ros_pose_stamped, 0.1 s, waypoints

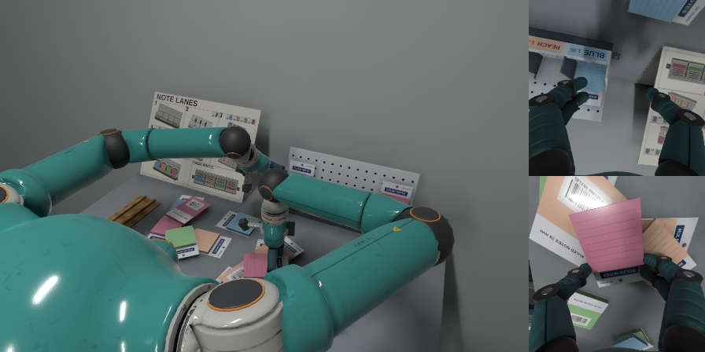R 406 -118 39, 1 1 -100, 95 31 2, 69, tips 0 -44 146, 12 43 147, -12 42 146. L 608 2 142, 64 -1 -77, -8 99 -8, 82, tips 0 50 145, 12 -49 147, -12 -49 147. Base. Camera -161 -363 690, 76 36 -54, 43 -90 -1
right_pose: {position: {x: 0.4062, y: -0.1176, z: 0.0392}, orientation: {x: 0.587, y: 0.810, z: 0.007, w: 0.004}}
right_gripper: {position: 0.0694}
right_thumb: {thumb_x: 0.0000, thumb_y: -0.0442, thumb_z: 0.1456}
right_index: {index_x: 0.0115, index_y: 0.0429, index_z: 0.1467}
right_middle: {middle_x: -0.0115, middle_y: 0.0416, middle_z: 0.1464}
left_pose: {position: {x: 0.6082, y: 0.0016, z: 0.1421}, orientation: {x: -0.054, y: 0.939, z: -0.025, w: 0.340}}
left_gripper: {position: 0.0820}
left_thumb: {thumb_x: 0.0000, thumb_y: 0.0503, thumb_z: 0.1453}
left_index: {index_x: 0.0115, index_y: -0.0488, index_z: 0.1467}
left_middle: {middle_x: -0.0115, middle_y: -0.0488, middle_z: 0.1467}
base: {forward: 0.0000, left: 0.0000, turn_left: 0.000}

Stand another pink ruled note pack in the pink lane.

right_pose: {position: {x: 0.4252, y: -0.1354, z: 0.0876}, orientation: {x: 0.548, y: 0.834, z: 0.041, w: 0.054}}
right_gripper: {position: 0.0548}
right_thumb: {thumb_x: 0.0000, thumb_y: -0.0331, thumb_z: 0.1446}
right_index: {index_x: 0.0115, index_y: 0.0320, index_z: 0.1458}
right_middle: {middle_x: -0.0115, middle_y: 0.0339, middle_z: 0.1456}
left_pose: {position: {x: 0.6081, y: 0.0016, z: 0.1427}, orientation: {x: -0.054, y: 0.938, z: -0.025, w: 0.340}}
left_gripper: {position: 0.0831}
left_thumb: {thumb_x: 0.0000, thumb_y: 0.0510, thumb_z: 0.1453}
left_middle: {middle_x: -0.0115, middle_y: -0.0492, middle_z: 0.1467}
base: {forward: 0.0001, left: 0.0001, turn_left: 0.000}
